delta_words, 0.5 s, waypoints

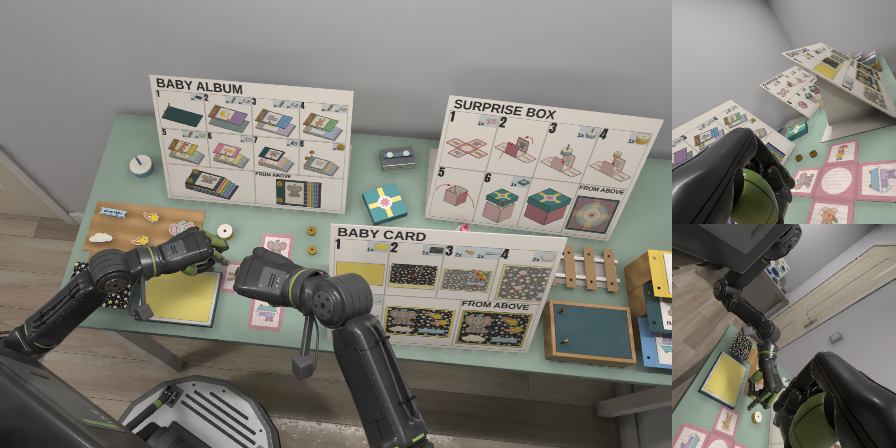R -131 857 278, -19 93 31, -94 -26 24, 0, tips 22 45 80, 17 48 125, 6 44 75, -10 40 66, -22 38 59. L -231 1051 394, 50 85 15, -75 51 -42, 0, tips 22 -44 80, 17 -47 124, 6 -44 75, -10 -40 66, -22 -39 59. Base. Camera 1147, 0 91 42, 100 0 0

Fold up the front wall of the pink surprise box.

R left 24 down 124 near 4 tipnear 16 ccw 26 tipright 17t500500500i499500500m500500501r500500500l500500500 L right 0 tipaway 0t500500500i499499501m500500500r500500500l500500500 B500500500
